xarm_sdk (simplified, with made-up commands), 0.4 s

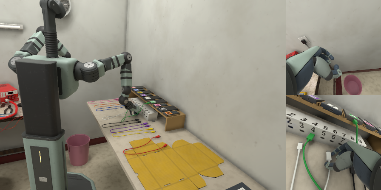R 318 -474 12, 42 10 -90, 23 -97 -1, 16, tips 13 19 104, 12 59 105, 5 36 63, -8 34 56. L 596 134 201, 41 -29 -87, -57 -82 0, 11, tips 15 -23 90, 14 -56 91, 6 -36 62, -8 -34 55. Base. Camera -1002 -581 647, 94 4 -33, 7 -99 8
right.set_servo_cartesian([318.3, -474.2, 12.3, -179.5, -25.5, 12.8])
right.set_gripper_position(170)
right.move_thumb(12.8, 19.2, 104.3)
right.move_index(12.5, 59.5, 105.1)
right.move_middle(5.2, 36.3, 62.5)
right.move_ring(-8.4, 33.8, 55.6)
left.set_servo_cartesian([595.6, 134.0, 201.2, 179.9, -29.9, -35.1])
left.set_gripper_position(115)
left.move_thumb(14.5, -22.8, 90.3)
left.move_index(14.5, -56.4, 91.4)
left.move_middle(5.6, -36.2, 61.9)
left.move_ring(-8.3, -33.9, 55.2)
base.move(0.0, 0.0, 0.0)

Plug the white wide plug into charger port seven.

right.set_servo_cartesian([321.7, -475.8, 12.3, -179.6, -25.9, 30.7])
right.set_gripper_position(174)
right.move_thumb(12.9, 18.9, 104.4)
right.move_index(12.1, 59.8, 105.2)
right.move_middle(5.8, 36.4, 62.2)
right.move_ring(-8.9, 33.7, 55.3)
left.set_servo_cartesian([596.0, 133.8, 201.1, 179.9, -29.9, -35.0])
left.set_gripper_position(118)
left.move_thumb(14.6, -22.0, 90.3)
left.move_index(14.5, -55.8, 91.3)
left.move_middle(5.6, -36.3, 61.7)
left.move_ring(-8.4, -33.5, 55.1)
base.move(0.0, -0.1, 0.0)
